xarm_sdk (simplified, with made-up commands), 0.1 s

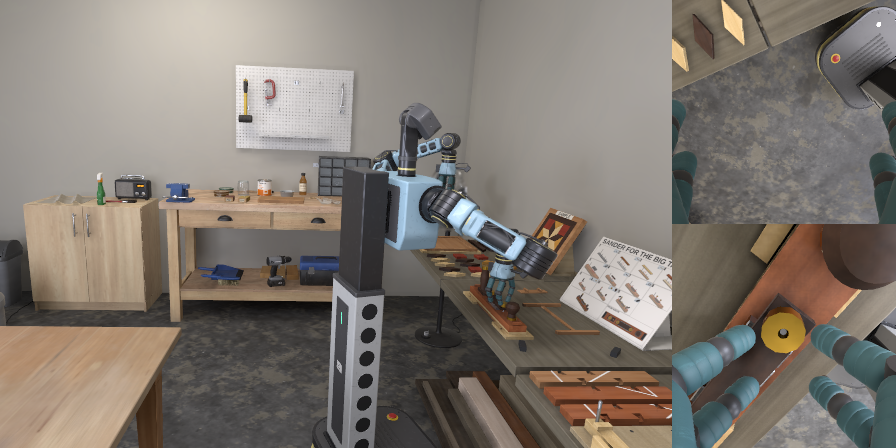R 361 -171 80, -1 0 -100, -94 -35 1, 32, tips 18 -24 131, 19 24 131, -19 24 130, -19 -24 131. L 388 247 386, 0 0 -100, -65 -76 0, 112, tips 18 66 131, 19 -66 131, -19 -66 131, -19 66 131. Base. Camera -748 -1399 660, 36 91 -21, 93 -36 4
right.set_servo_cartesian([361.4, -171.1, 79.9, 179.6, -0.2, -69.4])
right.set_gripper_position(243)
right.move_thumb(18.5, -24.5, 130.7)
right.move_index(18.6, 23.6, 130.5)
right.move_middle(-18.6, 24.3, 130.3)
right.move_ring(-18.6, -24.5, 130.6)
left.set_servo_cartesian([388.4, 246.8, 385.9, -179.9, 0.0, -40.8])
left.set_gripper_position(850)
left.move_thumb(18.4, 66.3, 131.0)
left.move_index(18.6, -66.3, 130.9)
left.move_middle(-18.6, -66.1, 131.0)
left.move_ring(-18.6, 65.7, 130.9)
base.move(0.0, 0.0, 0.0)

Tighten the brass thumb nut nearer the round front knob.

right.set_servo_cartesian([361.5, -171.3, 73.7, 179.8, -0.2, -69.4])
right.set_gripper_position(234)
right.move_thumb(18.5, -25.5, 131.7)
right.move_index(18.6, 24.6, 131.5)
right.move_middle(-18.6, 25.3, 131.3)
right.move_ring(-18.6, -25.5, 131.6)
left.set_servo_cartesian([388.3, 246.7, 386.0, -179.9, 0.1, -40.8])
left.set_gripper_position(847)
left.move_index(18.6, -66.2, 131.0)
left.move_middle(-18.6, -65.6, 131.0)
left.move_ring(-18.6, 66.0, 130.5)
base.move(-0.2, 0.0, 0.0)
